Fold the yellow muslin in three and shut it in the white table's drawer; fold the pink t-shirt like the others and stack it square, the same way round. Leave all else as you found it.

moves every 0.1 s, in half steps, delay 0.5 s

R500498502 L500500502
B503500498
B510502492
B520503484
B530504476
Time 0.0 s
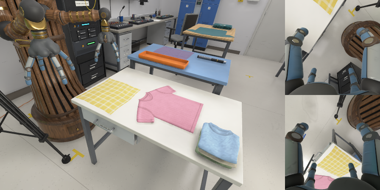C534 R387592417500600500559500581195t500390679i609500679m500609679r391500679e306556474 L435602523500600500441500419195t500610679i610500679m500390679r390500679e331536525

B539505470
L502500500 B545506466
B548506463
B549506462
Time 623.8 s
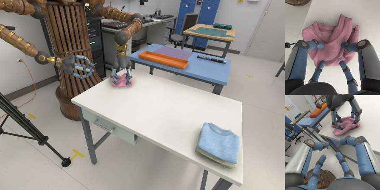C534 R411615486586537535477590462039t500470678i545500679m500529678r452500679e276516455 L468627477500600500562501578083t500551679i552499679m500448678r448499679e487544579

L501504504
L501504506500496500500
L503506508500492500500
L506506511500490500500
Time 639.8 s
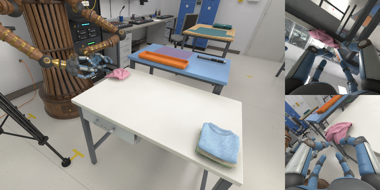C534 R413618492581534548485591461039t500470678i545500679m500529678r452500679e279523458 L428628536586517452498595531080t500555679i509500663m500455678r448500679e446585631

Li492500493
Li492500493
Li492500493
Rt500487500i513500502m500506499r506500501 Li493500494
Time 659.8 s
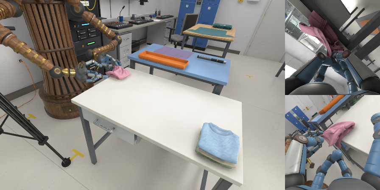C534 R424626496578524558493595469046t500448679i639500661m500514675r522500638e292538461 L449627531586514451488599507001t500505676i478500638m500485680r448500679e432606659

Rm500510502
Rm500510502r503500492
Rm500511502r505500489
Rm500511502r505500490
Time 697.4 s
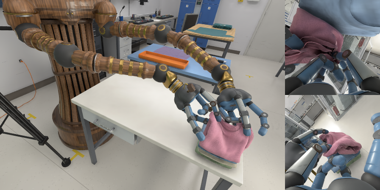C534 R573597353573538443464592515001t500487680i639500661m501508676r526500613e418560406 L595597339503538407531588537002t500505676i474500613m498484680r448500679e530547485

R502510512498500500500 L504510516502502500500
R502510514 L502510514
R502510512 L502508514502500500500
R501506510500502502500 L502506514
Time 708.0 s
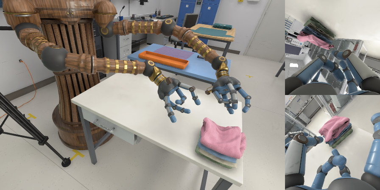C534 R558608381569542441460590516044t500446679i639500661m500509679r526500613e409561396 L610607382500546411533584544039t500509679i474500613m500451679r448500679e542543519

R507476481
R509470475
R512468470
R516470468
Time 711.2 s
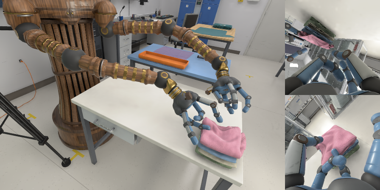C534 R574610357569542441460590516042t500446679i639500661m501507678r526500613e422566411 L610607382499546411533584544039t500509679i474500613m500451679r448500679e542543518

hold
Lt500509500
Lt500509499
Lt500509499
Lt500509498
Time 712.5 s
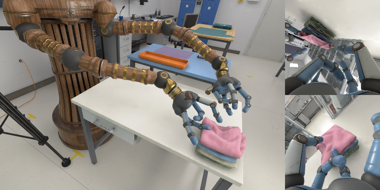C534 R574610358569542441460590516042t500446679i639500661m501507677r526500613e421566411 L610607382500546411533584544067t500537678i474500613m500451679r448500679e542543518

L502498486500498500500
L505498481498494500500
L508496473498492500500
L510498468500492502500
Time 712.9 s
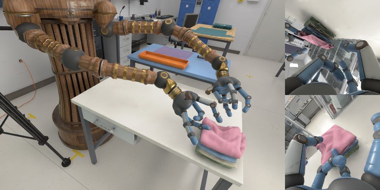C534 R574610358569542441460590516042t500446679i639500661m501507677r526500613e421566411 L611607382500546411533584544077t500547679i474500613m500451679r448500679e542543518

L509498464500492502500
L509496460498490500500
L509496460498488500500
L507498463500488500500
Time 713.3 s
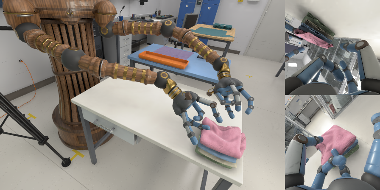C534 R574610358569542441460590516042t500446679i639500661m501507677r526500613e421566411 L612607378502546411531584544077t500547679i474500613m500451679r448500679e541545515

L503498461500490500500
L499496462500490500500
L495498462500490500500
L493498463498490500500
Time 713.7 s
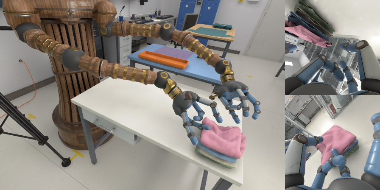C534 R574610357569542441460590516042t500446679i639500661m501507677r526500613e421566411 L616607369507545411527585545077t500547679i474500613m500451679r448500679e539548506

L491500461498492500500
L491502461500494500500
L489504461500492500500
L486502468500492500500
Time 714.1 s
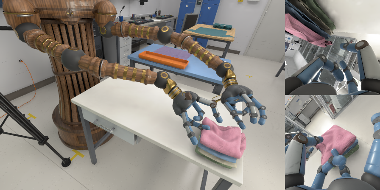C534 R574610357569542441460590516042t500446679i639500661m501507677r526500613e421566411 L617607361513546412523585548077t500547679i474500613m500451679r448500679e536551496

Re510506513 L487498478500494500500e479532466
L490498485498494500500
L491500495
L486494500500498500500
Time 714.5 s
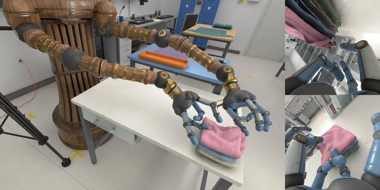C534 R574610357569542441460590516042t500446679i639500661m501507677r526500613e421566411 L616608351517546413520585548077t500547679i474500613m500451679r448500679e531555486

L484490504
L483492508
L483494508
L483492506
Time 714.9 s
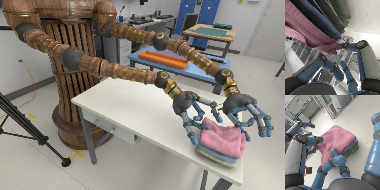C534 R574610358569542441460590516042t500446679i639500661m501507677r526500613e421566411 L615609346520545413517586549077t500547679i474500613m500450679r448500679e528558481

L483490506
L485490506
L489488506
L486490504
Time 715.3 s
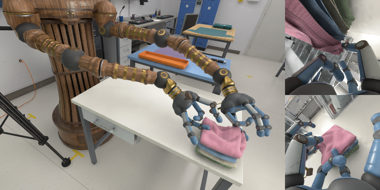C534 R574610358569542441460590516042t500446679i639500661m501507677r526500613e421566411 L612608346521545413517586549077t500547679i474500613m500450679r448500679e530554485

L486490504t500499499
L488488504
L491488505t500499499
L493490505t500501500
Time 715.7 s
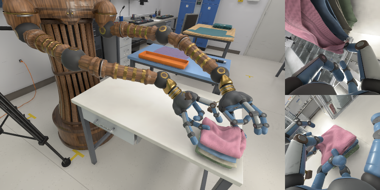C534 R574610358569542441460590516042t500446679i639500661m501507677r526500613e421566411 L610607347521545413517586549077t500547679i474500613m500450679r448500679e532549489

Lt500501501
L494494503
hold
hold
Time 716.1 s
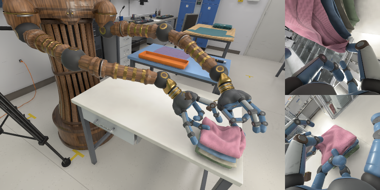C534 R574610358569542441460590516042t500446679i639500661m501507677r526500613e421566411 L608605348521545413517586549076t500546678i474500613m500450679r448500679e533546491

hold
L498498502
L500498502
L503496506
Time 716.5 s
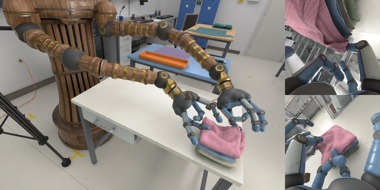C534 R574610358569542441460590516042t500446679i639500661m501507677r526500613e421566411 L608604348521545413516586549077t500547679i474500613m500450679r448500679e533545492

L505496509
L508496513
L506498515
R496494501 L506498517
R496488501 L509496519
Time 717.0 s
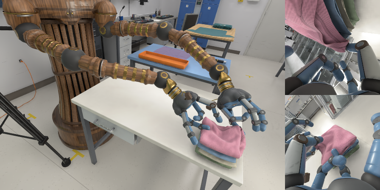C534 R574610358569542441460590516042t500446679i639500661m501507677r526500613e421566411 L608604348521545413516586549077t500547679i474500613m500450679r448500679e533545492

R496482503 L509496521500504500500
R496476503 L507496523500506500500
R496474503 L504496526500508498500
R494472503 L502496530500512498500
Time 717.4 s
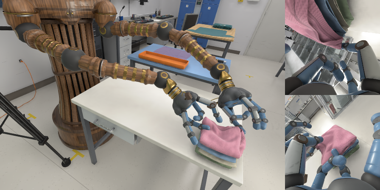C534 R574610358569542441460590516042t500446679i639500661m501507677r526500613e421566411 L610604351521545413516586549077t500547679i474500613m500450679r448500679e534545493

R494472503 L503494534500512500500
R494474501 L501494534500512500500
R494476501 L499494536500512498500
R494480503 L499496536500512498500
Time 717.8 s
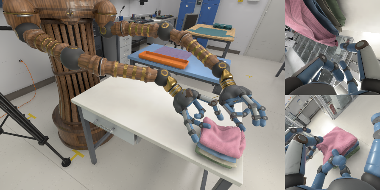C534 R574607358569542441460590516044t500446679i639500661m500509679r526500613e421565410 L613604356518546413518586549077t500547679i474500613m500450679r448500679e535546496

R490482503e502492502 L499498534500512500500
R486482502e497488496 L496498531500512500500
R480482501 L496496531500512498500
R476486503 L496496531500510498500
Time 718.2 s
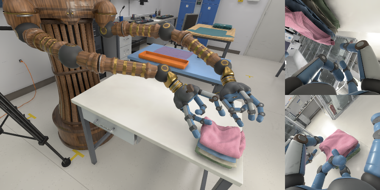C534 R573601358569542441460590516044t500446679i639500661m500509679r526500613e420562409 L613604363511546412523585547077t500547679i474500613m500450679r448500679e538547502

R470488502 L496498529500510500500
R468486502 L496498527500510500500
R468488500 L495498523500508498500
R470490502 L495498519500506498500
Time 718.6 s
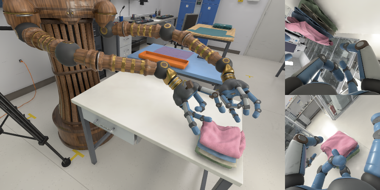C534 R572598358569541441460590516044t500446679i639500661m500509679r526500613e419559407 L613604370503546411528585545077t500547679i474500613m500450679r448500679e540549507

R476494501 L494498513500506500500
R484496500 L495498509
R492498501
hold
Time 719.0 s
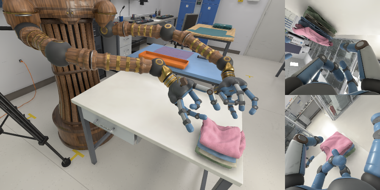C534 R566595358569541441460590516044t500446679i639500661m500509679r526500613e413556400 L613604376497546411532585542077t500547679i474500613m500450679r448500679e541550511

hold
R494496503t500516500i503500499m500515501r486500531 L497494505t500504500i514500531m500499500r462500504
R490492503t500514500m500525499r423500571 L497492506500498500500t500509500i578500571m500493500r415500486
R485488506t500505499m500531500r344500547 L498488512498494500500t500514500i656500547m500488500r422500482
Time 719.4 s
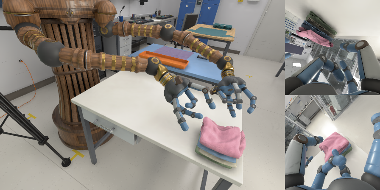C534 R562595359569542441460590516044t500446679i639500661m500509679r526500613e408555395 L612604378495546411533585541077t500547679i474500613m500450679r448500679e541550512

R479486509t500491499i502500499m500531500r346500507 L496484517498492502500t500516500i654500506m500484500
R475484511t500485500i502500498m500526501 L495480523498490502500t500517500i600500473m500482500r484500489
R473482510t500483500i503500498m500522500 L496478527498488502500t500517500m500482500r489500491
R471480512t500483500m500520500 L494478529498488502500t500517500m500482500
R470480514t500483500m500519500r497500497 L494478529499488504500t500512500m500487500
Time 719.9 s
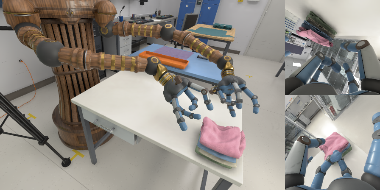C534 R561594359569542441460590516044t500457679i642500660m500521678r508500651e407555395 L613604379495546411533585542083t500551679i492500651m500449679r407500683e542550513

R467480513t500483500m500519500 L492478531499488504500
R467482513t500483500m500518500e484488488 L492476533496486503500
R468484514t500489500e480484489 L490478534496486503500
R468484514 L490478534499488504500
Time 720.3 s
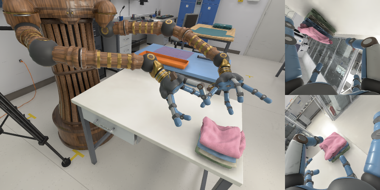C534 R556591361569541441460590516092t500443679i645500658m500555679r357500660e403553391 L613601384502544410528586543125t500573679i644500660m500428679r359500662e543544523

R467486513 L488478534499488504500
R465488513502498498500 L486478534497486505500
R465486513502496498500 L487480538497484505500
R466486515500496498500 L485480538497486505500
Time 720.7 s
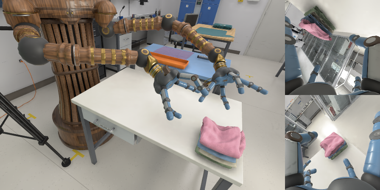C534 R549587364569541441460590516138t500421679i646500657m500578679r354500658e398549387 L612596390510543410521587544149t500585679i646500658m500416679r354500658e543537534

R468488514502496498500 L483478539497486505500
R467488513502496498500 L481480539497486505500
R466488515501494496500 L479480539497486505500
R464488515 L477480541496486503500
